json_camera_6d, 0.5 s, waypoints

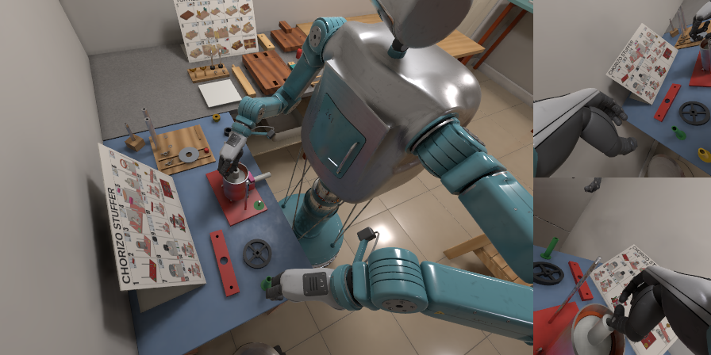R -126 -8 812, -23 79 57, -46 43 -78, 1, tips 18 34 107, 19 56 108, 7 44 67. L 53 229 504, -10 55 83, 99 6 8, 35, tips 15 -22 124, 21 -72 125, 4 -72 125. Base. Camera 840, 10 -55 -83
{"right": {"position": [-0.126, -0.008, 0.812], "rotation": [0.858, 0.440, -0.264, -0.459, 0.429, -0.778], "gripper": 0.001, "thumb": [0.018, 0.034, 0.107], "index": [0.019, 0.056, 0.108], "middle": [0.007, 0.044, 0.067]}, "left": {"position": [0.053, 0.229, 0.504], "rotation": [0.008, -0.832, 0.554, 0.995, 0.064, 0.081], "gripper": 0.035, "thumb": [0.015, -0.022, 0.124], "index": [0.021, -0.072, 0.125], "middle": [0.004, -0.072, 0.125]}, "base": [0.000, 0.000, 0.000]}

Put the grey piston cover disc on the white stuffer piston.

{"right": {"position": [-0.128, -0.030, 0.788], "rotation": [0.867, 0.427, -0.256, -0.449, 0.446, -0.775], "gripper": 0.005, "thumb": [0.018, 0.033, 0.107], "index": [0.018, 0.062, 0.108], "middle": [0.007, 0.044, 0.074]}, "left": {"position": [0.053, 0.229, 0.504], "rotation": [0.008, -0.832, 0.554, 0.995, 0.064, 0.081], "gripper": 0.035, "thumb": [0.015, -0.022, 0.124], "index": [0.021, -0.072, 0.125], "middle": [0.004, -0.071, 0.125]}, "base": [0.000, 0.000, 0.000]}
